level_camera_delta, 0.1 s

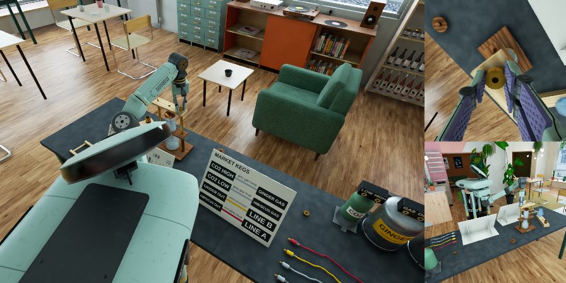R -128 721 998, 0 100 0, -93 0 -36, 25. Base. Camera 1073, 3 69 72, 100 -5 0

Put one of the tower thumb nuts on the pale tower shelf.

R500502501500557500475 B500500500
